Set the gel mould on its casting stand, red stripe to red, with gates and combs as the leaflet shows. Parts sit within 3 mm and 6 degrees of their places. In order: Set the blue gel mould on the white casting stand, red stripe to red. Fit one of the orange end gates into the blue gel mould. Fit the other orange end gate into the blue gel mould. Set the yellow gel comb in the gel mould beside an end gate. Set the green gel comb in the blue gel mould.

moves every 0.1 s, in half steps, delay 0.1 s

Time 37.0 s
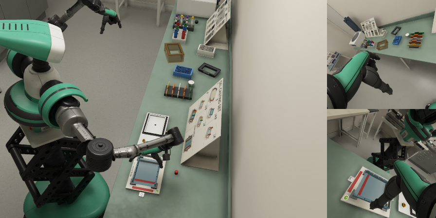C545 R497780441493599492403495522096t515476616i521618617m503619618r487619614l472615594e456718408 L444708613499600500420499440072t515512623i515395624m506456574r490460566l479461560e364714626

B513493443
B514493436
B515492431
B515491426
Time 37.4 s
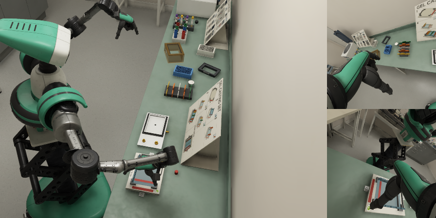C545 R491780420491599493408495539096t515476616i521618617m503619618r487619614l472615594e445718396 L469708598499600500411499455072t515512623i515395624m506456574r490460566l479461560e390714626

B516490422
B516490420
B517491420
B517491422
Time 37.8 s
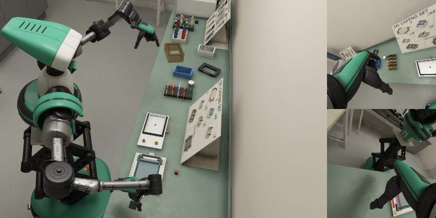C545 R476780395490599496420494560096t515476616i521618617m503619618r487619614l472615594e426718382 L496708573499600500403499477072t515512623i515395624m506456574r490460566l479461560e426714618

B516491424
B515491429
B514492434
B512493441
